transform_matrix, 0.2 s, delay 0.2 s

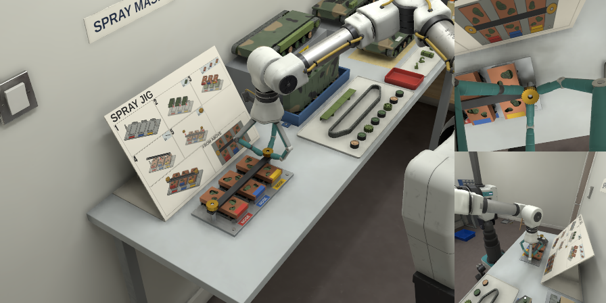R 580 -104 830, 0 0 -100, -54 -84 0, 25, tips 0 -19 167, 16 10 167, -17 10 167. Base. Camera -201 721 1745, 60 -52 -61, -69 -72 -5
matrix: 0.839 -0.544 -0.001 0.580 -0.544 -0.839 -0.001 -0.104 0.000 0.002 -1.000 0.830; gripper: 0.025; thumb: 0.000 -0.019 0.167; index: 0.016 0.010 0.167; middle: -0.017 0.010 0.167
base: 0.000 0.000 0.000

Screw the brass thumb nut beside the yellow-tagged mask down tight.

matrix: 0.224 -0.975 -0.004 0.580 -0.975 -0.224 0.002 -0.105 -0.003 0.003 -1.000 0.831; gripper: 0.010; thumb: 0.000 -0.015 0.165; index: 0.013 0.007 0.165; middle: -0.012 0.007 0.165
